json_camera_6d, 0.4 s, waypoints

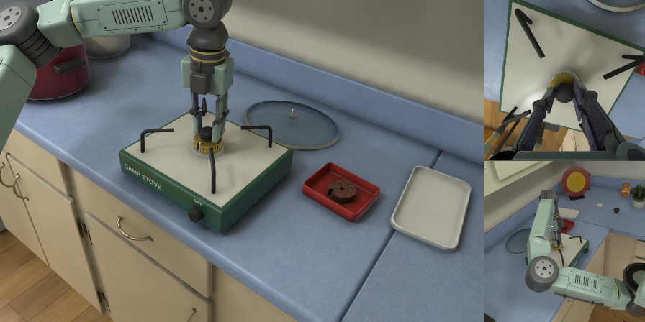R -69 -69 809, -5 78 62, 94 24 -23, 32. Base. Camera 575, 6 -78 -62
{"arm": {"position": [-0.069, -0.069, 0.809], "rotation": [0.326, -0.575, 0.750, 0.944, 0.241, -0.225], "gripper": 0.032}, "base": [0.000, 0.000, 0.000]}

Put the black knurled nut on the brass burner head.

{"arm": {"position": [-0.069, -0.067, 0.810], "rotation": [0.939, -0.174, 0.297, 0.340, 0.595, -0.728], "gripper": 0.000}, "base": [-0.001, 0.000, 0.000]}
